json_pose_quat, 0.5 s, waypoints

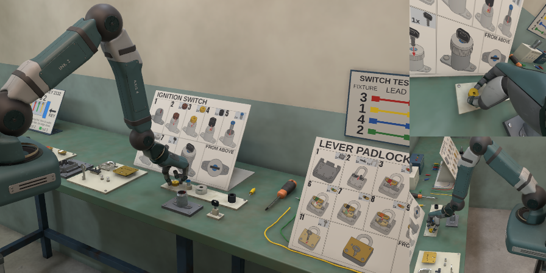R 566 -14 23, 15 28 -95, 89 -46 1, 10, tips 16 29 125, 15 65 125, 7 44 70. Camera -310 -1100 650, 65 69 -32, 73 -68 -1
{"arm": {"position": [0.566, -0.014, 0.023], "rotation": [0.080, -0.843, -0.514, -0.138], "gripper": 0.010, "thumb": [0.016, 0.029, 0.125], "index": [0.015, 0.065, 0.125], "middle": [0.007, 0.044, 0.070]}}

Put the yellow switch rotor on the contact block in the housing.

{"arm": {"position": [0.567, -0.012, 0.024], "rotation": [-0.041, -0.670, -0.741, 0.034], "gripper": 0.000, "thumb": [0.016, 0.033, 0.124], "index": [0.015, 0.061, 0.124], "middle": [0.006, 0.044, 0.070]}}
